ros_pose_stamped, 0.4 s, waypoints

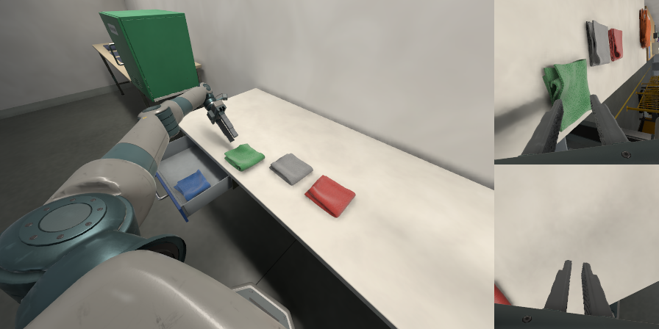R 527 -402 1002, 0 0 -100, -82 -58 0, 18. L 634 444 886, -22 -79 -57, -16 -55 82, 46. Base. Head 32 46. Camera 124 43 1366, 59 37 -72, 53 -85 0
right_pose: {position: {x: 0.5271, y: -0.4022, z: 1.0015}, orientation: {x: -0.888, y: 0.459, z: 0.001, w: 0.001}}
right_gripper: {position: 0.0178}
left_pose: {position: {x: 0.6339, y: 0.4438, z: 0.8855}, orientation: {x: 0.878, y: -0.122, z: -0.060, w: 0.458}}
left_gripper: {position: 0.0457}
base: {forward: 0.0000, left: 0.0000, turn_left: 0.000}
head: {pan: 0.559, tilt: 0.802}

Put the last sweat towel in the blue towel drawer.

right_pose: {position: {x: 0.5271, y: -0.4023, z: 1.0015}, orientation: {x: -0.888, y: 0.459, z: 0.001, w: 0.001}}
left_pose: {position: {x: 0.6241, y: 0.4124, z: 0.9174}, orientation: {x: 0.953, y: -0.132, z: -0.035, w: 0.269}}
